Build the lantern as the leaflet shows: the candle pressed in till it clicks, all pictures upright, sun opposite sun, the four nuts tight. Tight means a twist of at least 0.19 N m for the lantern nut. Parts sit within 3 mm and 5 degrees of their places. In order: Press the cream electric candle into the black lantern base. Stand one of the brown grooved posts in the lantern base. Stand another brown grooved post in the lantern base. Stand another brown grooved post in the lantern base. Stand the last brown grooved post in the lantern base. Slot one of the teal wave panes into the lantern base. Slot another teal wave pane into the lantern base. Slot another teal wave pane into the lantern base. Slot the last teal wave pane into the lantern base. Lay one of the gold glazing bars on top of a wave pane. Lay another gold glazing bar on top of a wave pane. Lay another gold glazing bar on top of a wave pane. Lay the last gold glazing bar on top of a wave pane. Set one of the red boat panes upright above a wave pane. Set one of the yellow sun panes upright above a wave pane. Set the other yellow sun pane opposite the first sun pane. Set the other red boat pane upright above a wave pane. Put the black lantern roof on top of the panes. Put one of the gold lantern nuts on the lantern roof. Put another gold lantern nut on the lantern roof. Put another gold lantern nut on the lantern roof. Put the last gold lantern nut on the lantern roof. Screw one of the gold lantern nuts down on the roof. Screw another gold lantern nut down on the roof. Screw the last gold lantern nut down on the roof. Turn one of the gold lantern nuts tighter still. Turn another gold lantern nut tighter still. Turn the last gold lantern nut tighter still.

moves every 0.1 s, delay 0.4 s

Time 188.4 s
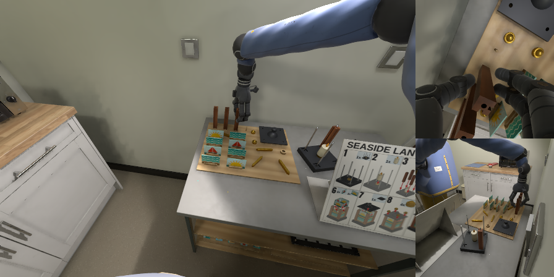C542 R546624432500600500525500403032t500472676i515527678m485527678e596502339

Rt500503500i500496500m500496500
Rt500504500i500495500
Rt500504500m500496500
Rt500504500i500495500m500496500
Rt500504500i500495500m500496500
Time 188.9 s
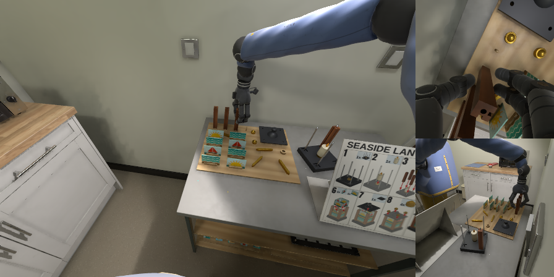C542 R546624433500600501525501403031t500473676i515526678m485526678e596502339

Rt500504500i500495500m500496500
Rt500504500i500495500m500496500
Rt500501500i500495500m500495500
Rt500499500i500495500m500501500
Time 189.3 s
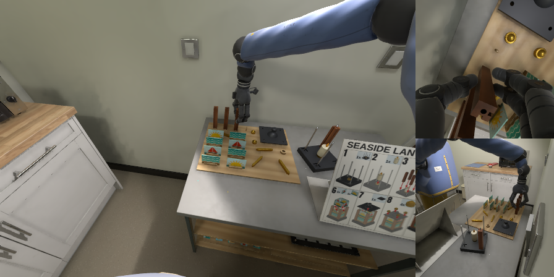C542 R546624432500600501525501403020t500478676i515520678m485521678e596502339

Ri500495500m500501500
Ri500495500
Ri500495500
Rt500501500i500499500m500498500
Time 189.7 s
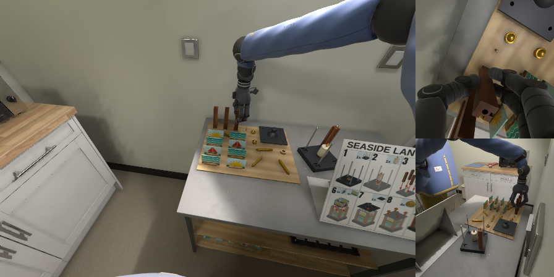C542 R546624432500600501525501403015t500479677i515514678m485518678e596501339

Rt500508498i500496498m500493498
Rt500515494i500491495m500487495
Rt500519492i500487494m500484494
R499498499t500516493
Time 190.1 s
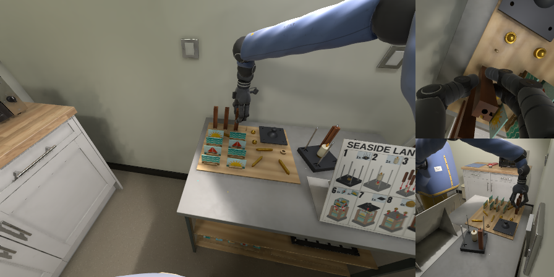C542 R546624432500600501525501403012t500479676i515509678m485519678e596502339

R499493499i500495498m500482493
R500485499t500516493i500498499m500481492
R501472499500501500500t500514494i500500501m500482493
R503464497500502500500t500511496i500502501m500484494
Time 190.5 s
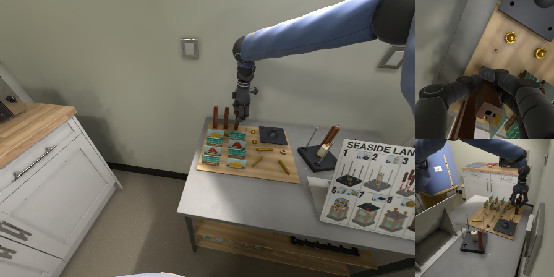C542 R546625432500600501525501403003t500483675i515500673m485519678e596502339

R514460490500506500500t500512495i500500501
R526461482500509500500t500514494i500498499m500482493
R539463475500513500500t500516493i500496498m500481492
R545466470499516500500e541481473
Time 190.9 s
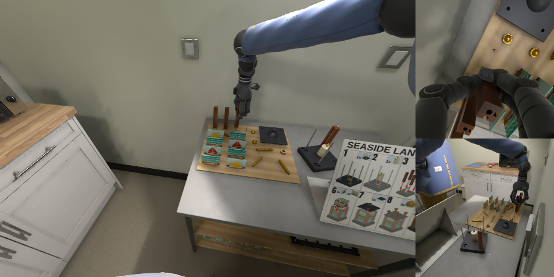C542 R547615432500600501524501403003t500484675i515500674m485519678e597496337

R548469468499517501500m500480492e543482470
R549472467498518500500e544488469
R550474466498518500500e544491468
R551476466498518500500e543492466
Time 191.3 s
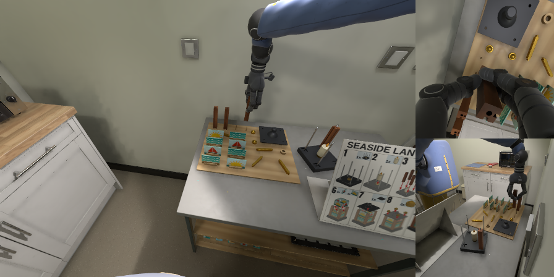C542 R564598421500600502503502400003t500484675i515500674m485519678e612487326

R552478466499518500500e541493464
R553480465499518500500e537493463
R553480465498519500500e529484460
R553481465498519500500e527485460
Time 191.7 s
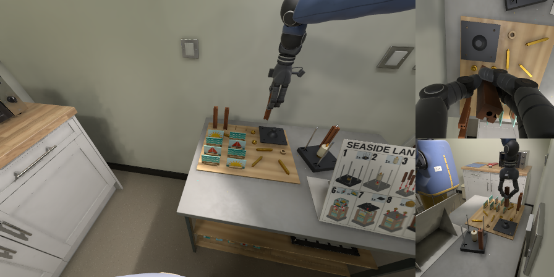C542 R583589409499600501481501402003t500484675i515500674m485519678e632481311

R552483465498519500500e530493461
R554486464499519500500e533501462
R554487464499519499500e532504461
R554489464499519499500e530506462
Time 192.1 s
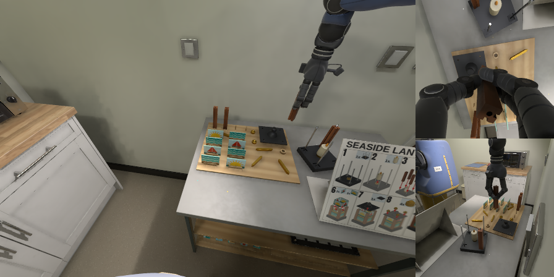C542 R605581395498600501455500411003t500484675i515500674m485519678e646475293

R554492464498519500500e522497461
R552496465498518500500e517495462
R545503469499516499500e518503469
R536510475499513499500e519512477
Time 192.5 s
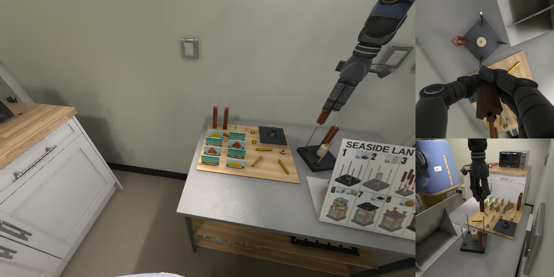C542 R628576380498600501432499426003t500484675i515500674m485519678e660475275

R523512485499508499500
R510512492499504499500
R501507497i500498499m500479491
hold
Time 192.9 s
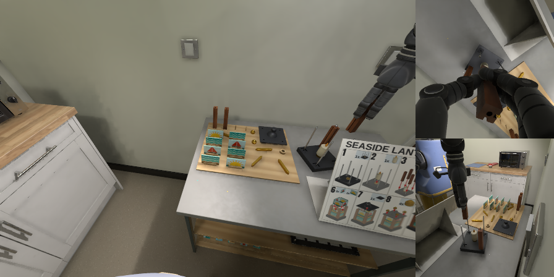C542 R649579367498600500416498445003t500484675i515500674m485519678e668476260

hold
hold
R500501500500499502500
R501504501500499503500
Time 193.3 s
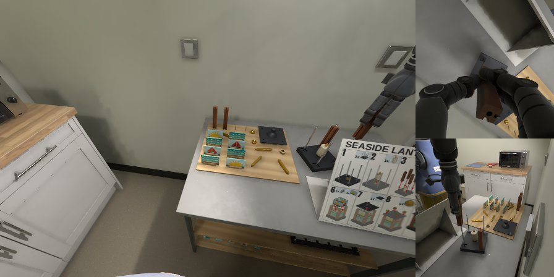C542 R650582365498600500415498447003t500484675i515500674m485519678e670478259

R501506501501500503500
R499506500
R499505499
R498504499
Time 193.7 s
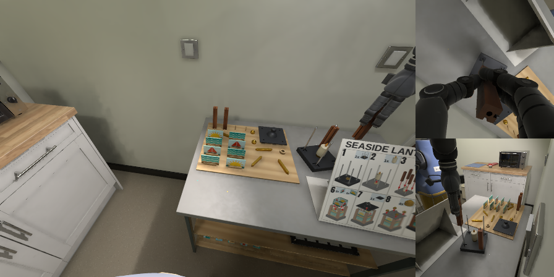C542 R651583366496600499416496446003t500484675i515500674m485519678e670479259

hold
hold
R499498499
hold
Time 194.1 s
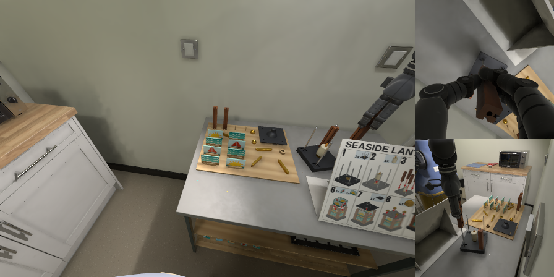C542 R651586366494600500416496446003t500484675i515500674m485519678e672482258

R499499499
R499503499
R499508499
R499513499
R499516499e503508505
R498523499t500515494m500478491e504511506
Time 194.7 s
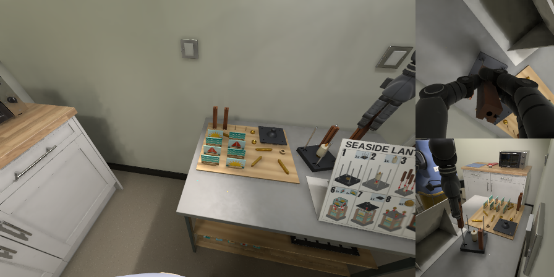C542 R651586366495600500416496446003t500484675i515500674m485519678e672482258

R498531499e506516507
R499539499e508522508
R499541499e512531508
R498541499e515537507
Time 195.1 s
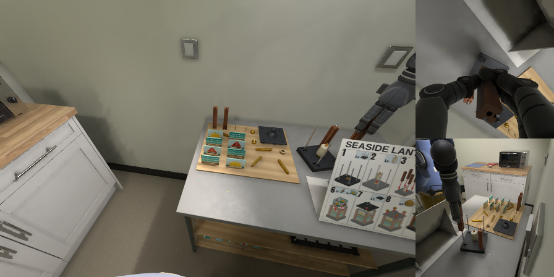C542 R651593366495600500416495447003t500484675i515500674m485519678e673485260

R499536499e512532507
R499526499
R498516499
R498510498
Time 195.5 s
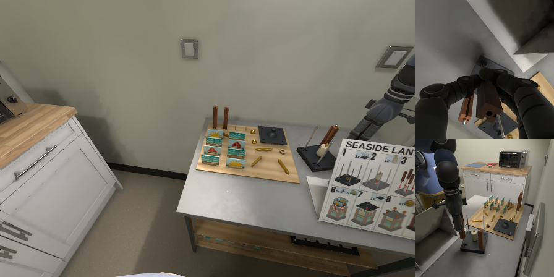C542 R651609366495600500416495447003t500484675i515500674m485519678e678496263

R499507499
R499504499
Ri500499500
hold
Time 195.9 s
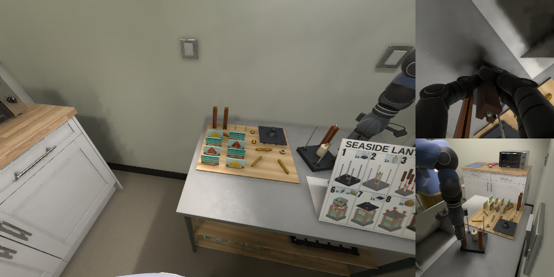C542 R651620366495600500416495446003t500484675i515500674m485519678e680501264

hold
R499501500
R499499500
R499499501
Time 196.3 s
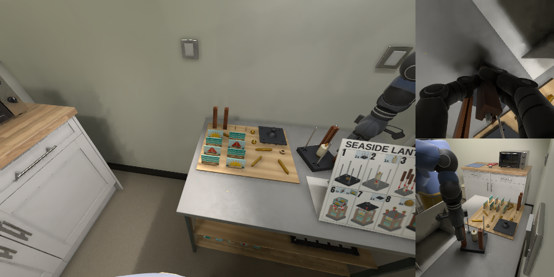C542 R651621366494600501416496447003t500484675i515500674m485519678e680502264

R499499501
R499499501
R499498502
hold
R499498501t500514494m500477490
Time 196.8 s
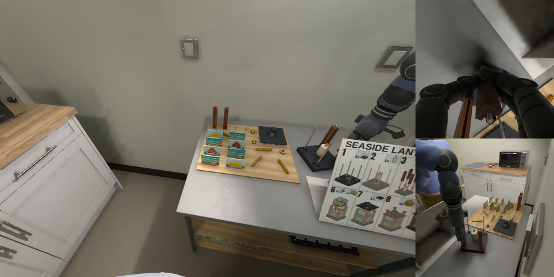C542 R651621366494600500416495447003t500484675i515500674m485519678e680502264

R498499500
R498500498
R498502498
R498502499
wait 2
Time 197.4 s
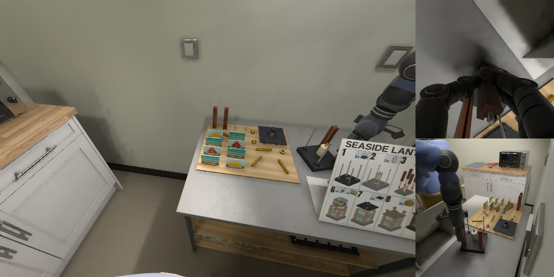C542 R651622366494600500416495446003t500484675i515500675m485519678e680502264

R499500499t500507498m500488496
Rt500501500i500501500m500499500
Rt500499500i500502500m500501500
Rt500497500i500503500m500502500
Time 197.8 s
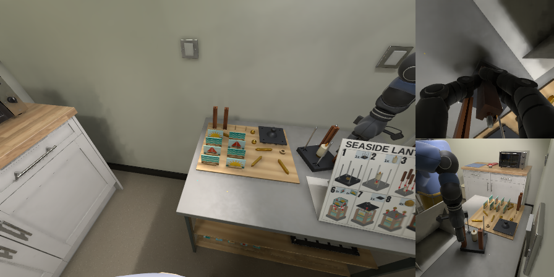C542 R651622366494600500416496447003t500484676i515500674m485519678e680503264

Rt500497499i500504500m500503499
Rt500492500i500514502m500507500
Rt500491501i500519503m500507500
Rt500496501i500517503m500503500
Ri500511502m500498500
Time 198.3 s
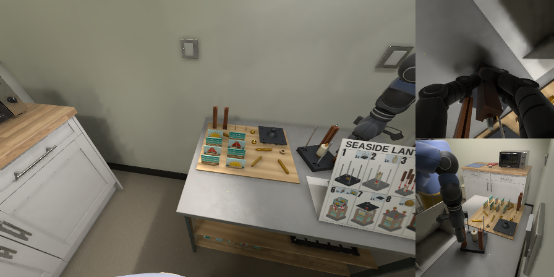C542 R651623366494600500416496447010t500480676i515503674m485523678e680503264

hold
R499495500
R499489500t500499500i500502500
R498477500e497489497
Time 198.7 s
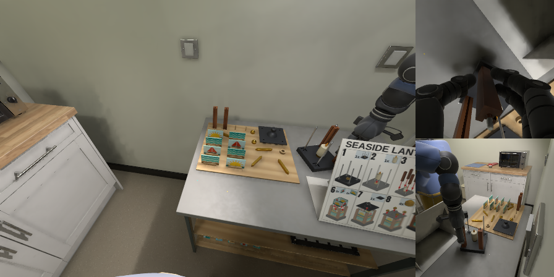C542 R651623366495600500416496447027t500474677i515521678m485527678e680503264

R498463499
R498454499
R498454500
R492461504500499500500e491483502
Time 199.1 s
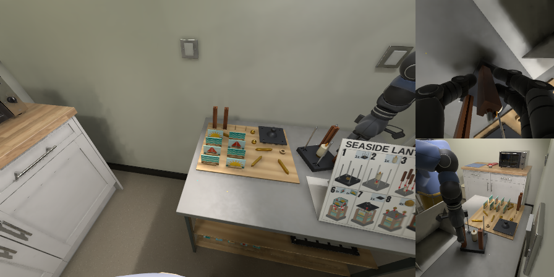C542 R651617366494600501416496446028t500474677i515524678m485525678e679501263

R480471511500498499500e487484512
R465479519500497499500e482486525
R452483526500496499500e477487534
R444486530500495499500e473488540
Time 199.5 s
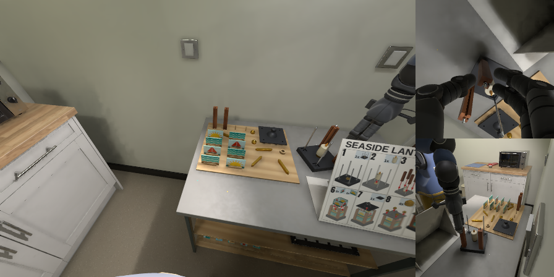C542 R650601367494600501416496446028t500474677i515525678m485525678e677493261

R442489531500494499500e471491542
R442491532500494500500e469493542
R442493531500494500500e467495542
R440494532501494500500e466496541
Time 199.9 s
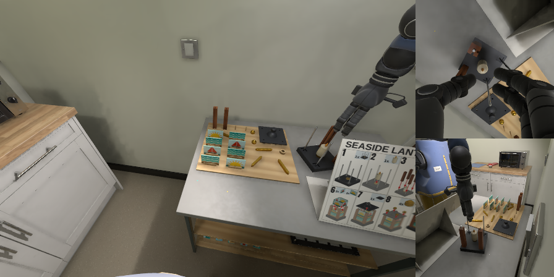C542 R632594377496600501419497442028t500474677i515525678m485525678e667486273

R440495532501495500500e464497541
R440496532501495500500e461499541
R441497532501494499500e459501540
R441498532501494499500e457502539
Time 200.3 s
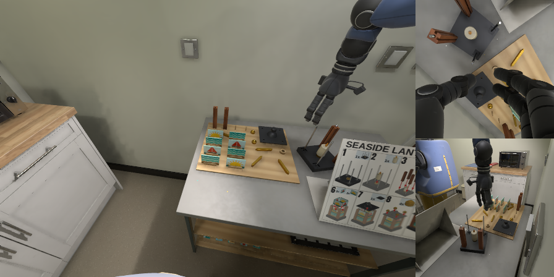C542 R608591390497600500424498435028t500474677i515525678m485525678e653482291

R441499531501494500500e455503538
R441501531501495500500e453505537
R441502532501495499500
R440503532501494499500
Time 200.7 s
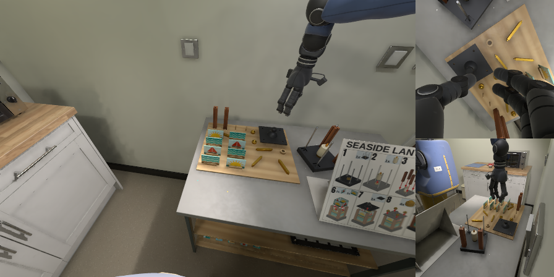C542 R584590404498600500430499429028t500474677i515525678m485525678e635481308

R440505532501494500500
R441508531501494500500e444513531
R443511531501495499500e441515528
R448514528502495499500e444518526
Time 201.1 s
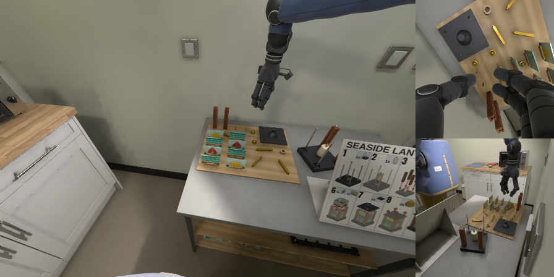C542 R560592418499600500436499423028t500474677i515525678m485525678e614483323

R455518523502496499500
R469518516501497500500
R484516508
R495511503
